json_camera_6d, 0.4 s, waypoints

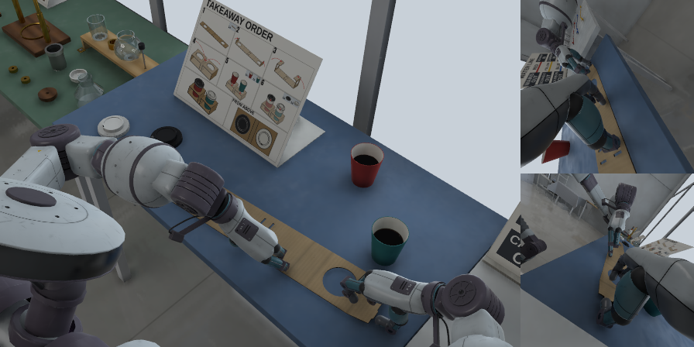R 218 283 1178, -22 52 82, -76 -62 19, 28, tips 24 25 133, 25 92 135, 8 55 93. L 9 175 1261, 22 33 92, -81 -46 36, 55, tips 22 -7 153, 21 -111 154, 8 -55 93. Base. Camera 1067, 0 -68 -73
{"right": {"position": [0.218, 0.283, 1.178], "rotation": [-0.611, 0.584, -0.535, -0.760, -0.622, 0.189], "gripper": 0.028, "thumb": [0.024, 0.025, 0.133], "index": [0.025, 0.092, 0.135], "middle": [0.008, 0.055, 0.093]}, "left": {"position": [0.009, 0.175, 1.261], "rotation": [-0.543, 0.823, -0.169, -0.811, -0.460, 0.362], "gripper": 0.055, "thumb": [0.022, -0.007, 0.153], "index": [0.021, -0.111, 0.154], "middle": [0.008, -0.055, 0.093]}, "base": [0.000, 0.000, 0.000]}

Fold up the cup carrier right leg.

{"right": {"position": [0.216, 0.283, 1.189], "rotation": [-0.611, 0.583, -0.536, -0.760, -0.622, 0.189], "gripper": 0.028, "thumb": [0.024, 0.024, 0.133], "index": [0.025, 0.092, 0.135], "middle": [0.008, 0.055, 0.093]}, "left": {"position": [0.008, 0.179, 1.269], "rotation": [-0.556, 0.813, -0.173, -0.810, -0.482, 0.334], "gripper": 0.040, "thumb": [0.022, -0.008, 0.153], "index": [0.025, -0.101, 0.155], "middle": [0.008, -0.055, 0.093]}, "base": [0.000, 0.000, 0.000]}
